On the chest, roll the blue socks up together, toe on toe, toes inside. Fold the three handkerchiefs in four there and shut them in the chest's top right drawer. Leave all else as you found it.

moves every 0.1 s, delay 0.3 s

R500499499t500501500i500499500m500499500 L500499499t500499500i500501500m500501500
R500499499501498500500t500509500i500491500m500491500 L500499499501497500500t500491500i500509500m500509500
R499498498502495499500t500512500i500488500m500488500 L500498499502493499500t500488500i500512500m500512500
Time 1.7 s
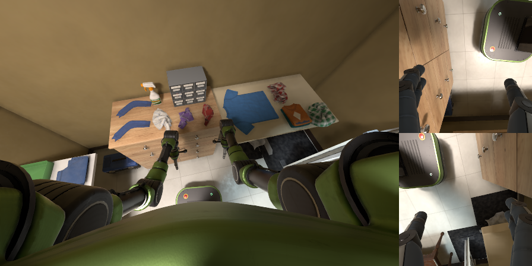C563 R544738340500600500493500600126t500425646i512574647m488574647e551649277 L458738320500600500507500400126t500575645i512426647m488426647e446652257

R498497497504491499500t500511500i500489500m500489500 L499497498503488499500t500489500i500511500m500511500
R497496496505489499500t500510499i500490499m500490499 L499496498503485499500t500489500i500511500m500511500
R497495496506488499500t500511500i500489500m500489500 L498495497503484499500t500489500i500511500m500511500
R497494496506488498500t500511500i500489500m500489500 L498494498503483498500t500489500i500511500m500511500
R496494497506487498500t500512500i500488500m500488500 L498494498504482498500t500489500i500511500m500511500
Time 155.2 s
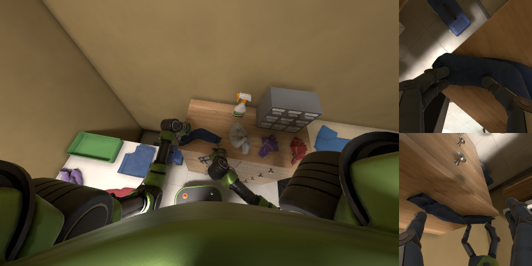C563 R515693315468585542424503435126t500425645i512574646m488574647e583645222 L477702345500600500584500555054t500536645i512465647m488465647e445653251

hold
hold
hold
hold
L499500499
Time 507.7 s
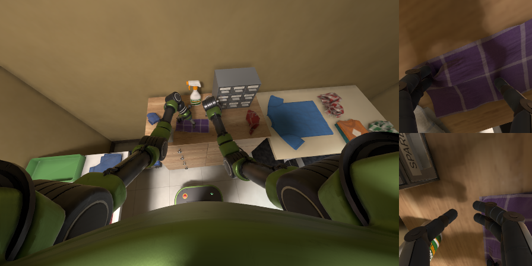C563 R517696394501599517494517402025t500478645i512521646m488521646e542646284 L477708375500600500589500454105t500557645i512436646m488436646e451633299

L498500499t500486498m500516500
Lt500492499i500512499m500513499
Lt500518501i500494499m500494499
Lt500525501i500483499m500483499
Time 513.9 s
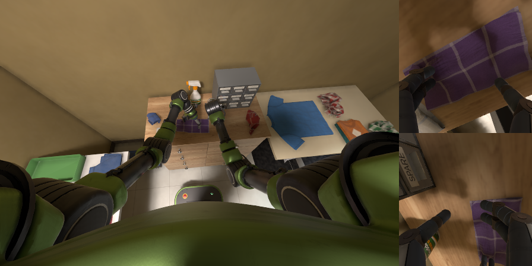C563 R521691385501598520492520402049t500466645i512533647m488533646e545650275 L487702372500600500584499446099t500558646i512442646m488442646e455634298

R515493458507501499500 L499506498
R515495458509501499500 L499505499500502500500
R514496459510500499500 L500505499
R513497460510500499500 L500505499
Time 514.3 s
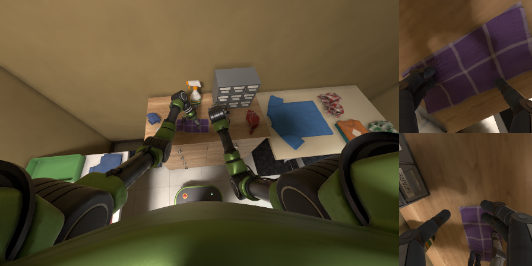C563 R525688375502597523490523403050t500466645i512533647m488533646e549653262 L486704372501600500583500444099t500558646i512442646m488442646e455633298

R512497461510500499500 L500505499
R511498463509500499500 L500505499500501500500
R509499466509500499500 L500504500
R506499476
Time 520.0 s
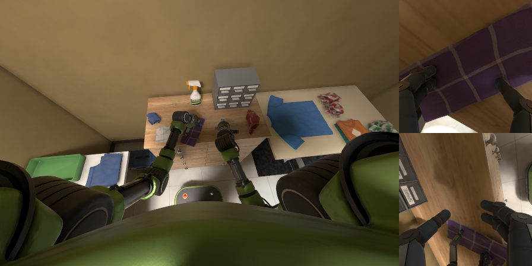C563 R534686350504590543490543410050t500466645i512533647m488533646e561652230 L488708363499600500575500566098t500558646i512444647m488443647e451649269

L501503492501484499500m500501499
L500503493501485499500t500499500
L500503494
L500503496501494499500
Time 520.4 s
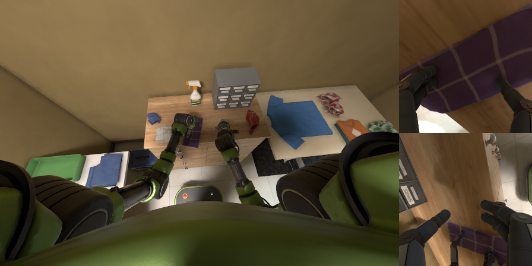C563 R534686350504590543490543410050t500466645i512533647m488533646e561652230 L488708361499600500562501579098t500559646i512444647m488443647e451650266

hold
Lm500499501
hold
hold
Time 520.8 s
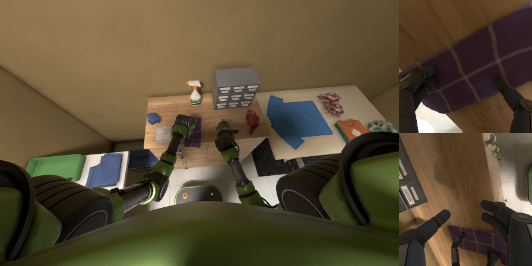C563 R534686350504590543490543410050t500466645i512533647m488533646e561652230 L488708360500600500553500585098t500558645i512443646m488444646e451651264

R494503487505499499500 L498488498500501499500
R489507475510498499500 L495474498501502499500i500501501
R484511466515497499500 L490464499502504498500
R482514465516496499500 L484464498503505498500
R480517468517496499500 L472470497503507497500
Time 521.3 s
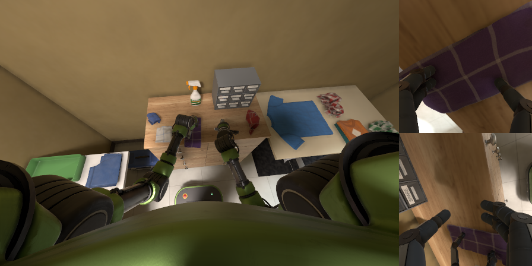C563 R533686348505589545490545411050t500466645i512533647m488533646e562651229 L488707360500600500553500585098t500558645i512443647m488443647e451651263

R479519471517496499500 L459476497504508497500
R478521475518496499500 L445481496504509496500i500500499
R477522477518496500500 L435483495505510496500
R475524480519495500500 L431486492506510496500
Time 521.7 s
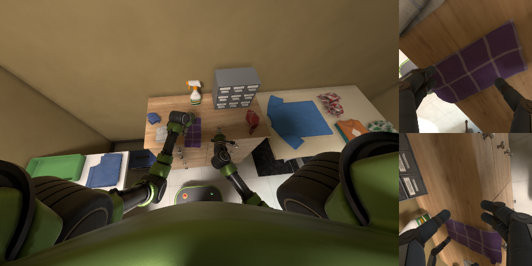C563 R528690339504580559494560420050t500466645i512533647m488533646e572648221 L482696360502600503558496581098t500558645i512443647m488443647e449652262

R472524481519495500500 L431488491506510496500
R465525482520496500500 L437491490505510496500
R458526484520496500500 L443493490504510496500
R450527486521496501500 L449495489504509496500
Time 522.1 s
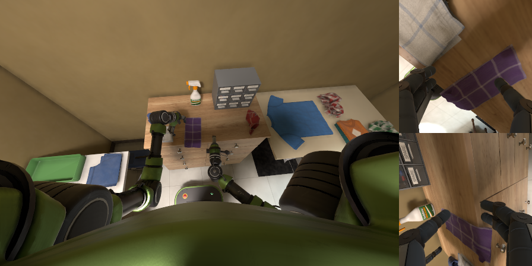C563 R521698332502567574498574433050t500466645i512533647m488533646e581646224 L463691358507599508566489574098t500558645i512444646m488443647e445653257

R445527487520496501500 L454496488503509497500
R445524489520496501500 L461497489503509497500
R450520494518497500500 L469498490503508498500
R461515507517498500500 L478499493502507498500
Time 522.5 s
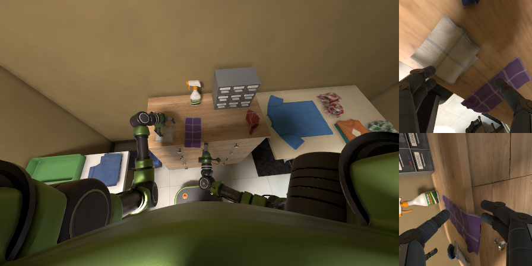C563 R508706328499549587501587451050t500466645i512533647m488533646e578650237 L445689356513598512573482566098t500558645i512443646m488443647e441653254

R472510519514498500500 L486499496501505499500
R484505520509499500500
R492503514
R498501505 L500499499
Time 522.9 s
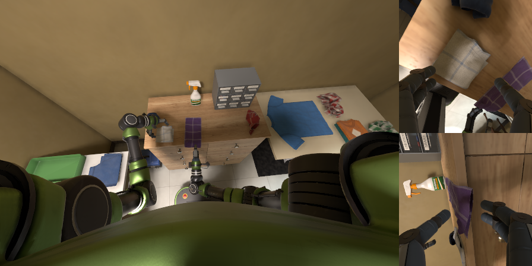C563 R493712327496530595501595470050t500466645i512533647m488533646e558654248 L436689353517598513578478559098t500558645i512443646m488443647e440653254

hold
hold
hold
hold
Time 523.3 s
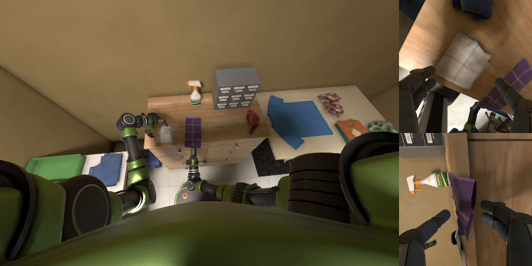C563 R489712332495525597502597475050t500466645i512533647m488533646e548654251 L435689353518598513579478558098t500558645i512443646m488443647e439653255

hold
R501500500 L501500500
R502500500
hold
L501499500
hold
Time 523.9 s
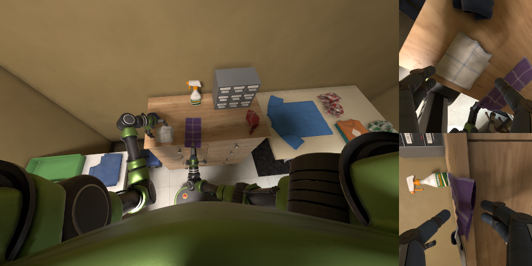C563 R489713332496525597502597475050t500466645i512533647m488533646e548654251 L434689353517598513579478558098t500558645i512443646m488443647e439653255

hold
hold
hold
hold
hold
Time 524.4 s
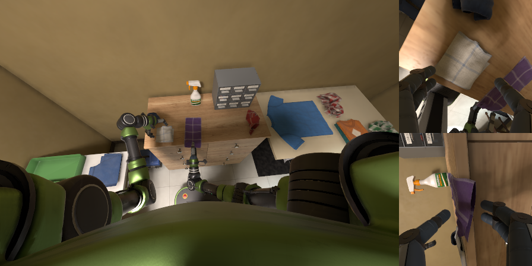C563 R490713332496525597502597475050t500466645i512533647m488533646e548654251 L435689353517598513579478558098t500558645i512443646m488443647e439653255

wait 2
R500501503t500504500i500496500m500496500
R500502506i500495500m500495500
R499502508t500505500i500495500
R500500507t500505500i500495500m500495500
Rt500504500i500495500m500495500
R500499502t500504500i500495500m500495500
R500499500t500504500i500495500m500495500
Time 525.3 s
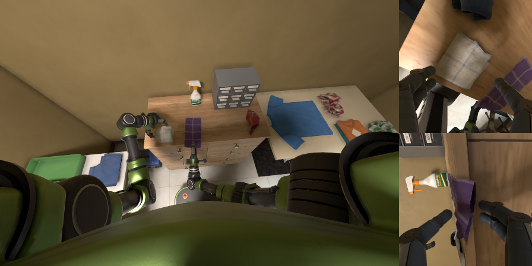C563 R490713334496525597502597475042t500470645i512529647m488529646e547654252 L435689353517598513579478558098t500558645i512443646m488443647e439653255

R500498499t500504500i500495500m500495500
Rt500504500i500495500m500495500
Rt500504500i500495500m500495500
R501498498t500504500i500495500m500495500
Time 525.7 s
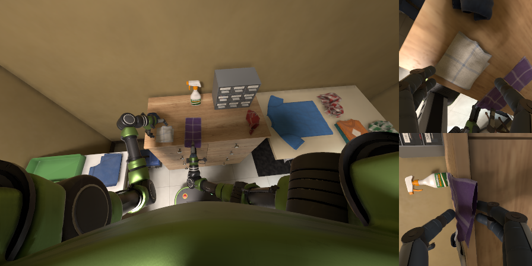C563 R489713335496525597502597475032t500475645i512523647m488524646e546653253 L435689353517598513579478558098t500558645i512443646m488443647e439653255

Rt500504500i500495500m500495500
R501498498t500504500i500495500m500495500
R501498498t500504500i500495500m500495500
R501498497t500504500i500495500m500495500
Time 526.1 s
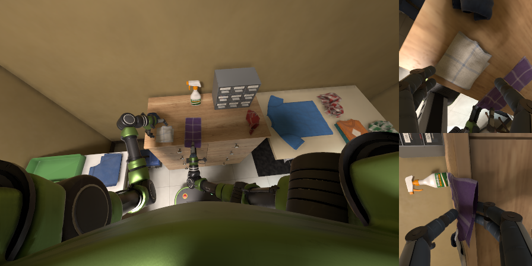C563 R489713335496525597502597475021t500480645i512518647m488518646e547654252 L435689353517598513579478558098t500558645i512443646m488443647e439653255

Rt500504500i500495500m500495500
R501499497t500504500i500495500m500495500
Rt500504500i500495500m500495500
R501499498t500504500i500495500m500495500
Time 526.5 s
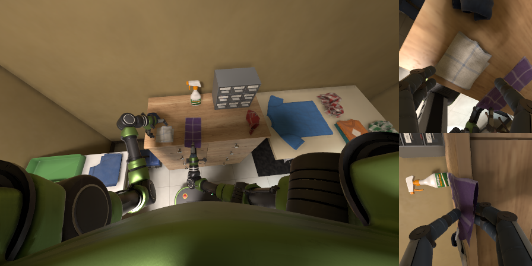C563 R489712334496525597502597475010t500485645i512512647m488512647e547654252 L435689353517598513579478558098t500558645i512443646m488443647e439653255

Rt500504500i500495500m500495500
Rt500505500i500494500m500495500
R500499499t500506500m500494500
Rt500509496i500492496m500492496
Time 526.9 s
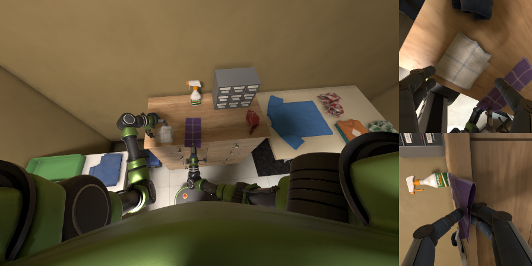C563 R490712334496525597502597475001t500489645i512507647m488507647e548654252 L435689353517598513579478558098t500558645i512443646m488443647e439653255

Rt500519491i500485493m500485493
Rt500525486i500480489m500480489
hold
hold
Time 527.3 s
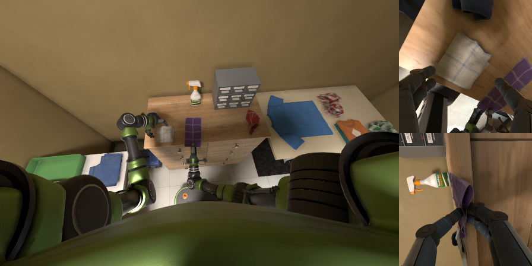C563 R489712334496525597502597475000t500489647i512504648m488505648e548654252 L435689353517598513579478558098t500558645i512443646m488443647e439653256

hold
hold
hold
hold
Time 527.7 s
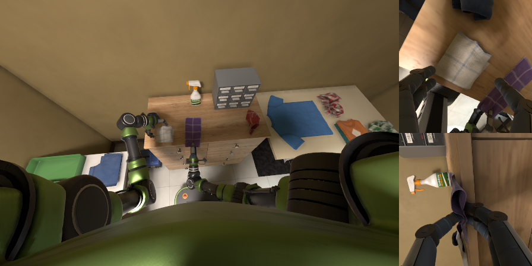C563 R489712334495524597502597476000t500490646i512502647m488503647e548654252 L435689353517598513579478558098t500558645i512443646m488443647e439653256

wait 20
R501494499495500500500
R502487498489500500500
R502479499484500500500
R501474501482500499500
R501472506481500499500
R500471511480500499500
R499471517479500499500
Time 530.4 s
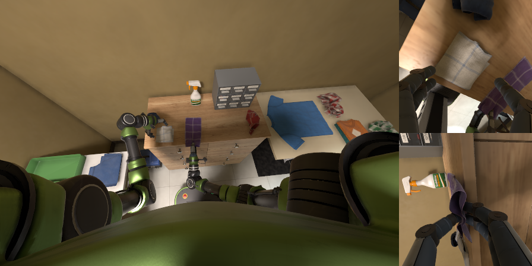C563 R490709334496533594502594467000t500491646i512502647m488502647e555654249 L435689353518598513579478558098t500558645i512443646m488443647e439653255

R499471522478500499500
R499472525477500499500
R500475526477500500500
R499477526477500500500m500483491
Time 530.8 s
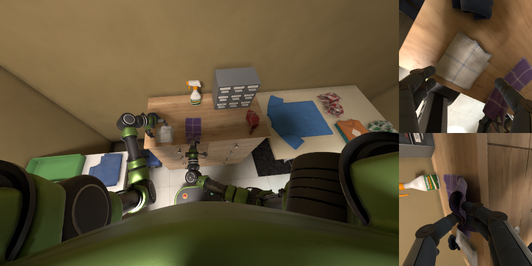C563 R490701337497553585502585447000t500491646i512502647m488502647e563653245 L434689353517598513579478558098t500558645i512443646m488443647e439653256

R499479526477500500500
R499481526477500499500
R499483526477500499500
R499485526478500499500
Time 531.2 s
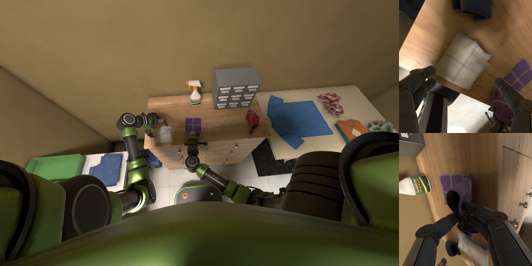C563 R490695343498571571503571429000t500491646i512502647m488502647e561653244 L435689353517598513579478558098t500558645i512443646m488443647e439653255

R498486526478500499500
R499488525479500499500
R499490525480500500500
R499492524481500500500
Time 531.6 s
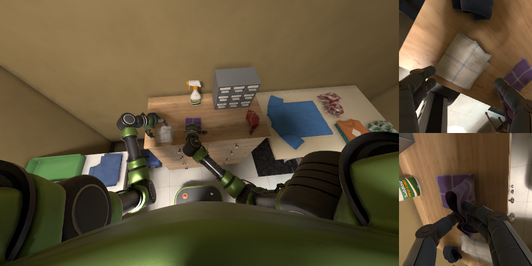C563 R489689353498588548502548412000t500491646i512502647m488502647e553654250 L435689353517598513579478558098t500558645i512443646m488443647e439653255

R499494522483500500500
R500495515488500500500i500483491
R500497508
R501498502497500500500
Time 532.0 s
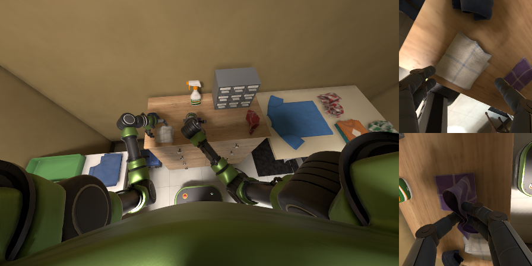C563 R489686360499596528502528404000t500491646i512502646m488502646e544652262 L435689353517598513579478558098t500558645i512443646m488443647e439653255

hold
R501499499
hold
hold
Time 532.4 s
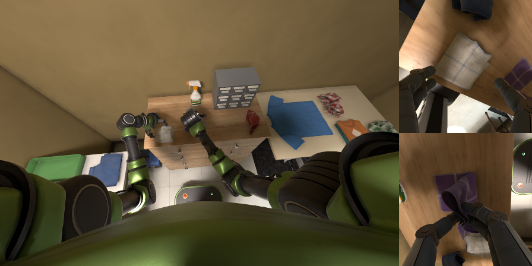C563 R489685364499598517502517402000t500491646i512502646m488502646e540651268 L435689353517598513579478558098t500558645i512443646m488443647e439653255

hold
hold
hold
hold
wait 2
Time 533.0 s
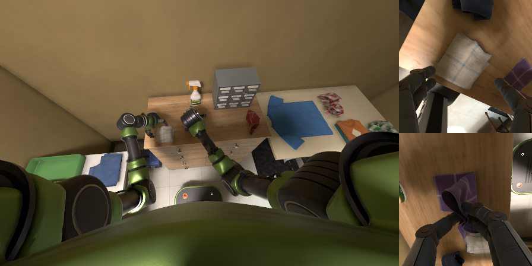C563 R489685364499599517502517401000t500491646i512502646m488502646e539651269 L435689353517598513579478558098t500558645i512443646m488443647e439653255

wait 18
R501500500499500500500
R501502505495500500500
R501506510490500499500
R500509516485500499500
R500512519482500499500
R500515520479500500500
R501517520478500500500
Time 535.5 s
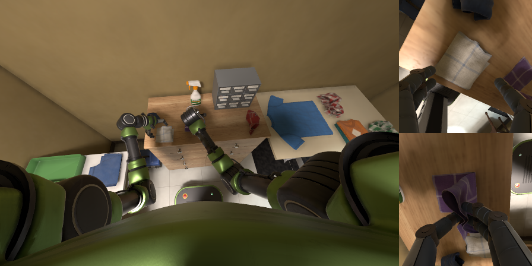C563 R489686365499599514503514401000t500491646i512502646m488502646e538650271 L435689353517598513579478558098t500558645i512443646m488443647e439653255

R501519519478500500500
R500520519478500500500
R501522518478500499500
R500523517479500499500
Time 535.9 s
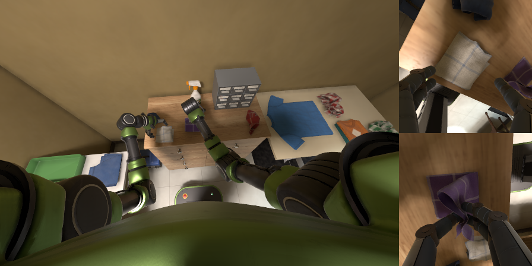C563 R489691371500600491503491400000t500491646i512502646m488502646e533644284 L435689353517598513579478558098t500558645i512443646m488443647e439653255

R501522515482500500500
R501521512484500500500
R502516507488500500500
hold
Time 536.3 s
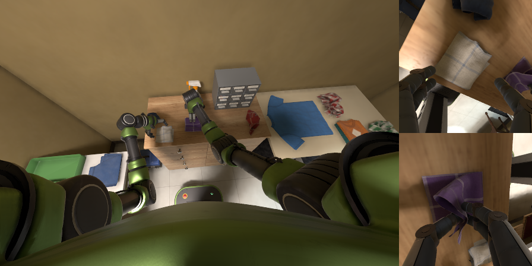C563 R488698377501594467502467406000t500491646i512502646m488502646e527634301 L435689353517598513579478558098t500558645i512443646m488443647e439653255

hold
hold
hold
hold
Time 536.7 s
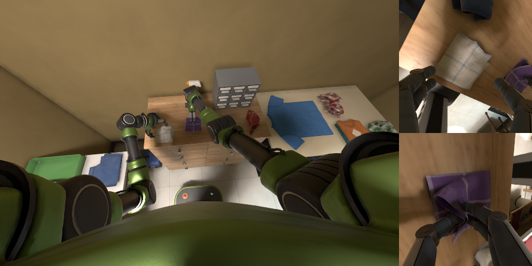C563 R488703380501588453503453412000t500491646i512502646m488502646e523619315 L435689353517598513579478558098t500558645i512443646m488443647e439653254

hold
hold
hold
hold
